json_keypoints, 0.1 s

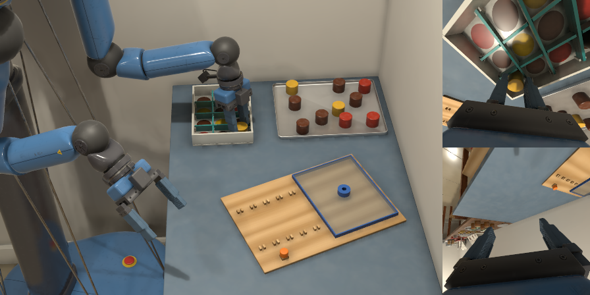R 404 -289 225, 72 -26 -64, 35 94 0, 94. L 442 238 44, 15 -9 -98, 51 86 0, 35. Base. Camera 798 -1248 1358, -20 71 -68, 97 23 -4
{"right": {"points": [318.3, -257.7, 302.5, 384.8, -343.0, 225.3, 424.2, -236.0, 225.3]}, "left": {"points": [423.6, 249.0, 162.1, 455.8, 261.8, 44.0, 427.9, 214.4, 44.0]}, "base": [0.0, 0.0, 0.000]}

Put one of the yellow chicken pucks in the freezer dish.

{"right": {"points": [318.3, -257.8, 302.5, 384.8, -343.1, 225.3, 424.2, -236.1, 225.3]}, "left": {"points": [422.9, 248.6, 159.1, 459.6, 268.2, 41.2, 424.1, 207.8, 40.9]}, "base": [0.0, -0.1, 0.000]}
